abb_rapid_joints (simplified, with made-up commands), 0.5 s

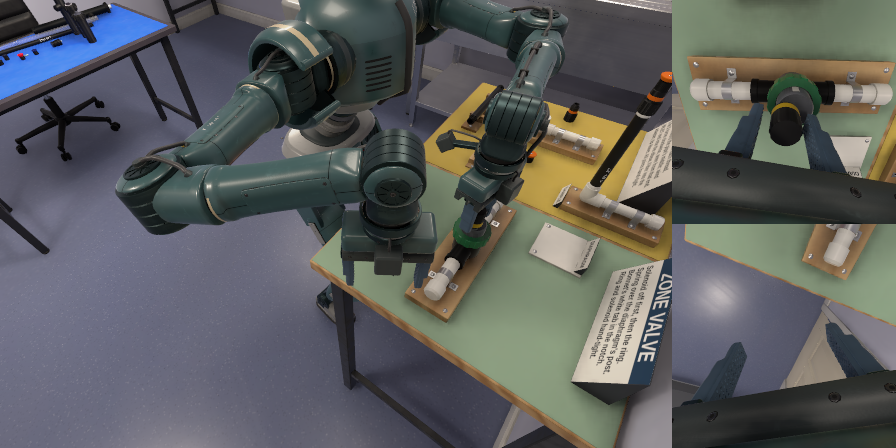R joints 96 79 -80 112 -83 104 87, 379 -387 182, 0 0 -100, 81 59 0, 86. L joints 92 -15 -86 65 91 -95 -110, 419 -157 130, 0 1 -100, 17 99 1, 44. Torso joints 378. Base. Camera 522 -623 638, -44 45 -77, 76 65 -6
T_ROB_R: MoveAbsJ [96.4,79.2,-80.3,111.6,-82.8,104.4,87.4], v10, fine, tool0;
T_ROB_R: g_MoveTo 86.0;
T_ROB_L: MoveAbsJ [92.4,-14.6,-85.6,64.6,90.7,-94.8,-110.3], v10, fine, tool0;
T_ROB_L: g_MoveTo 43.9;
Set_torso [377.8];
Set_base [0.0,0.0,0.0];

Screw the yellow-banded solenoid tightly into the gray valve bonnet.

T_ROB_L: MoveAbsJ [92.7,-14.6,-85.4,64.5,90.9,-95.2,-110.7], v10, fine, tool0;
T_ROB_L: g_MoveTo 60.1;
